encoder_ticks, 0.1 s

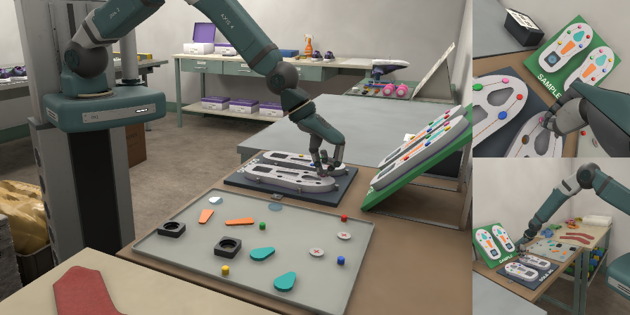R joints -30 48 88 9 0, 625 340 49, -2 -2 -100, 87 50 -3, 0, tips 16 39 124, 16 55 125, 6 43 72. Torso joints 623. Camera 1171 -352 388, -74 58 -34, 62 79 0
1710,2589,3049,2150,2044,0,16,39,124,16,55,125,6,43,72,623

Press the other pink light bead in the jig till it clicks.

1743,2603,3003,2177,2013,18,15,24,124,15,71,126,6,44,73,624
